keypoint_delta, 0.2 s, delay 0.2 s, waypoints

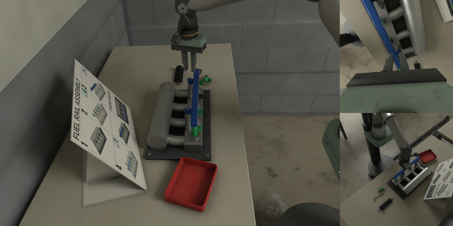R 29 530 902, 0 100 0, -92 0 39, 18. Camera 729, -5 63 77, 100 8 0

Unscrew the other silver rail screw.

R502520519478501482522500523
